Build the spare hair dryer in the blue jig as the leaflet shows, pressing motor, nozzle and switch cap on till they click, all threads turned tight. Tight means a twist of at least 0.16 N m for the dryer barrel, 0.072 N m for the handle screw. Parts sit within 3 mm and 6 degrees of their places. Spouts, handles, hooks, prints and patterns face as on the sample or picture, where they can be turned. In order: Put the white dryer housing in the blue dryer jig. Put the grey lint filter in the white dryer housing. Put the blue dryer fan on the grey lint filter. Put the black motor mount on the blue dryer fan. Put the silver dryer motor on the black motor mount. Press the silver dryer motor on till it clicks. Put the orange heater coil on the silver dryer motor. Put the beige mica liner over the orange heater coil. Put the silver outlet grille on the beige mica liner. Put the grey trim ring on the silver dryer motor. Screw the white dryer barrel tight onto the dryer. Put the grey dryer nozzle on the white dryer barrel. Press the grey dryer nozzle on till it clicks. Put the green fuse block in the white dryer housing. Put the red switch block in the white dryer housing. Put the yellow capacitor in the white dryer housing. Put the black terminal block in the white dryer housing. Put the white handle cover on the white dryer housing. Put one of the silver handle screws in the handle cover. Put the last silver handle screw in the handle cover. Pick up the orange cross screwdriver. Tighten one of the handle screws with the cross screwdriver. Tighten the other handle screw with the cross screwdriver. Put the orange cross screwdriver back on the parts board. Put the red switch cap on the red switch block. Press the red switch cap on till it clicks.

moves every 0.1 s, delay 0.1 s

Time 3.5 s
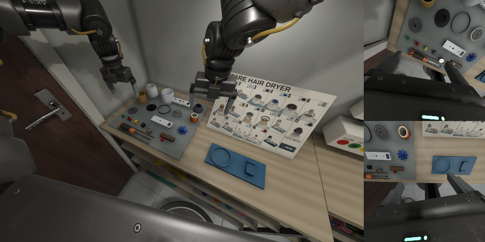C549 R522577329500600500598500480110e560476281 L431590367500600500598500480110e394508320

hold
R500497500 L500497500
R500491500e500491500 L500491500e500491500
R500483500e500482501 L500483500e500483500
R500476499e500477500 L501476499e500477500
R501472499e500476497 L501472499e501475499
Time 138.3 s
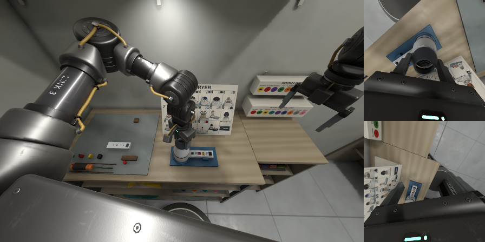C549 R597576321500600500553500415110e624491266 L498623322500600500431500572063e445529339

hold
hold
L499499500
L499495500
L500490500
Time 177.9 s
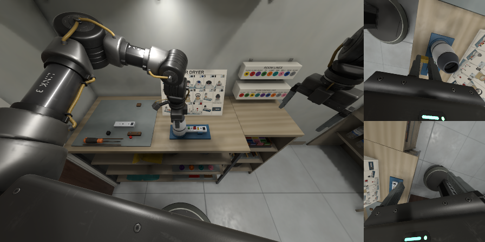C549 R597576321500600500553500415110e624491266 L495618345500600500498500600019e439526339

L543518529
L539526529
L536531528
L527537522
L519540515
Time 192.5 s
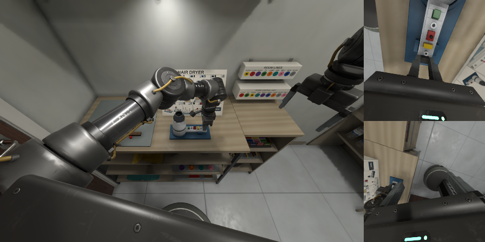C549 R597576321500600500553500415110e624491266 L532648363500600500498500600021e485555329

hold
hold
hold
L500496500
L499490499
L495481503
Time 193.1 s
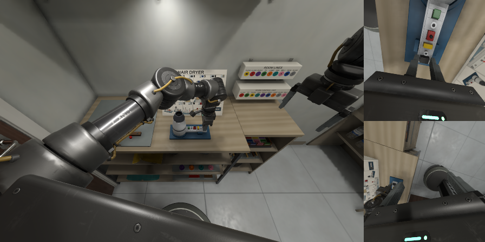C549 R597576321500600500553500415110e624491266 L532647363500600500498500600028e485554329

L489473509
L478472518
L467476526500500500522
L459483532
L456489535
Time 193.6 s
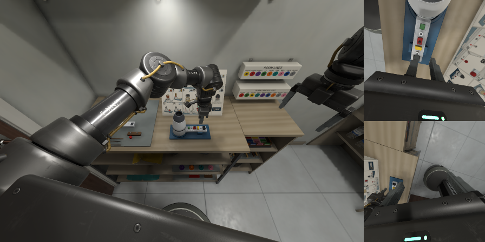C549 R597576321500600500553500415110e624491266 L523635370500600500498500600030e477545333

L453495532
L451498527
L448500520500501500500
L445501513
L442502507
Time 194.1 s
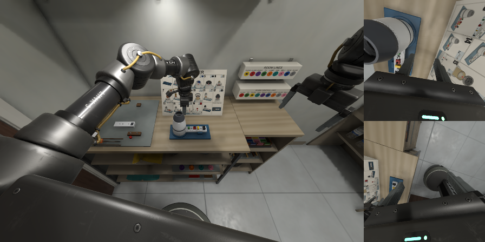C549 R597576321500600500553500415110e624491265 L498632385500600500498500600050e460542339

L443502501
L444501497
L443501494
L444502493
L443502492
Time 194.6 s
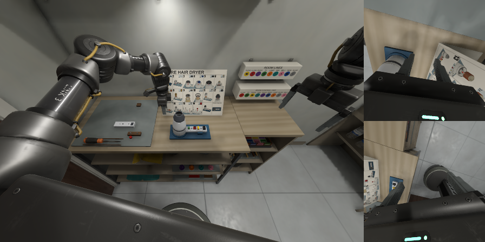C549 R597576321500600500553500415110e624491265 L468633385500600500499500600050e432538341

L444503490
L444504489e449505489
L444504489e452506487
L444505489e456504485
L444508489e458504483
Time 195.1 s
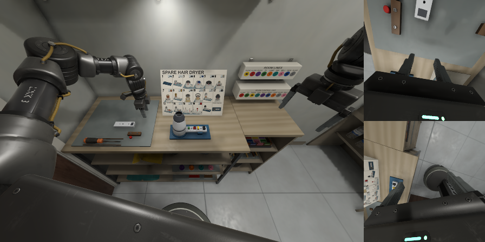C549 R597576321500600500553500415110e624491266 L439635380500600500498500600050e405538336

L446511489500501500500e457512481
L449515489e463516482
L453521490
L466523494
L481521496
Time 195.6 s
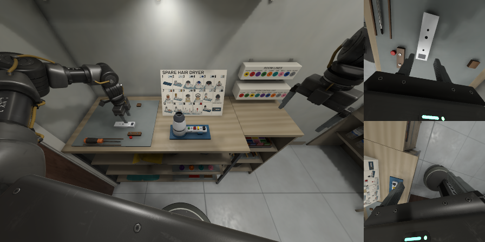C549 R597576321500600500553500415110e625491266 L412642374501600500499500600050e385544326

L494515498
hold
hold
hold
L500501500
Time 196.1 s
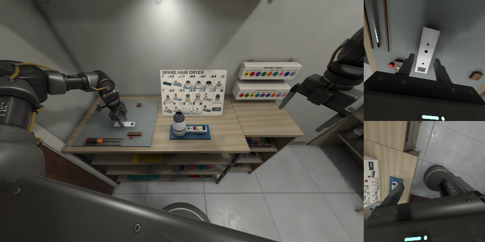C549 R597577321500600500553500415110e624491266 L407649372500600500499500600050e383548325

L501505501
L502509501500499500500
L502512501
L500512500
L500509500
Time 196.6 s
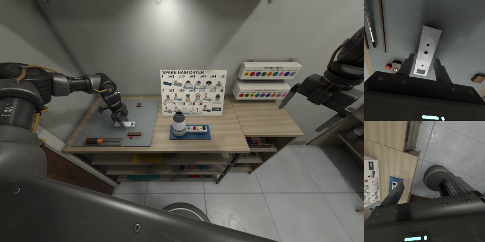C549 R597577321500600500553500415110e624491266 L407653373500600500498500600050e384550326

L500505500
L500502500
hold
hold
L500500500500500500483
hold
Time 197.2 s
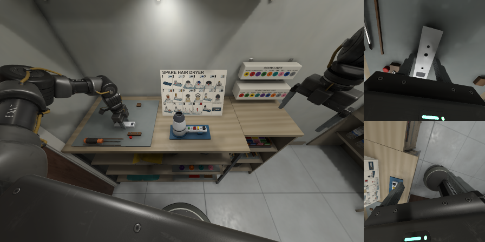C549 R597577321500600500553500415110e624491266 L407655373500600500499500600050e384552326

hold
hold
hold
hold
L501492499
L504483499
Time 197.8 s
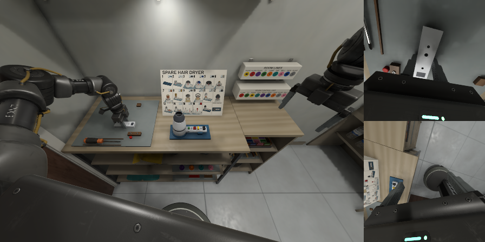C549 R597577321500600500553500415110e624491266 L407655373500600500499500600037e385552326

L515472497
L528466495
L540466493
L547471492
L551473492
